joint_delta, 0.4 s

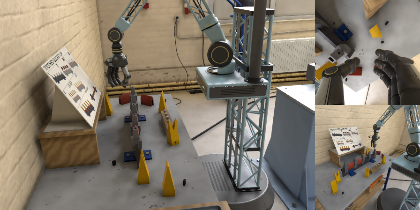R joints 15 24 10 117 -6 39 37, 627 -65 177, 1 1 -100, 78 -62 0, 40, tips 0 -33 176, 30 30 178, 0 30 178, -30 30 178. Torso joints 462. Camera 425 1503 660, -1 -93 -37, -100 2 -4

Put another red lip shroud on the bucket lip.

R549555454492515453504501t500499500i500500500m500500500r500500500
